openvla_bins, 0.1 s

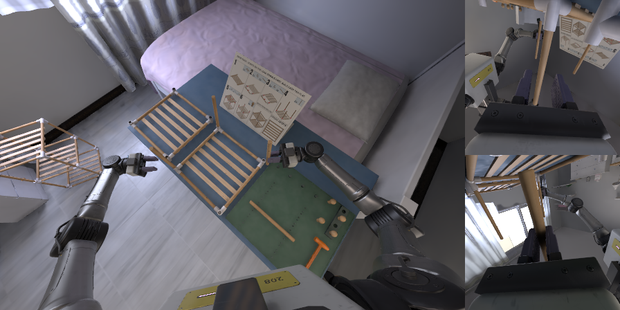R 163 11 674, -98 12 14, 7 93 -37, 14. L -360 40 709, 100 -6 2, -6 -93 36, 36. Base. Camera 785, 0 -36 -93

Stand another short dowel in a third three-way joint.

123 125 135 129 135 125 1 128 128 128 128 128 128 99 128 128 128
